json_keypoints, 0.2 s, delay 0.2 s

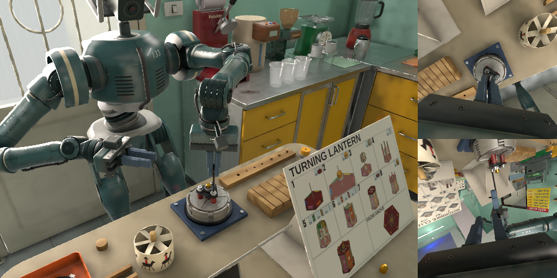R 443 -146 1013, 78 63 0, -63 78 -1, 22. L 546 -21 986, 0 0 -100, -66 -75 0, 5. Base. Camera 1050 -415 1456, -69 52 -51, 60 80 1
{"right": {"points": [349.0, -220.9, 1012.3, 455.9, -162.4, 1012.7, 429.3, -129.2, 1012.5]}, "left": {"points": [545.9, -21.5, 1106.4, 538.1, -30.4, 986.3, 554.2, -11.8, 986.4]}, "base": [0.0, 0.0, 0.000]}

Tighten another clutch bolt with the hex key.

{"right": {"points": [349.1, -221.0, 1012.6, 456.1, -162.6, 1012.7, 429.5, -129.4, 1012.5]}, "left": {"points": [539.7, -24.0, 1106.3, 529.6, -22.9, 986.3, 549.6, -24.1, 986.3]}, "base": [-0.1, 0.1, 0.000]}
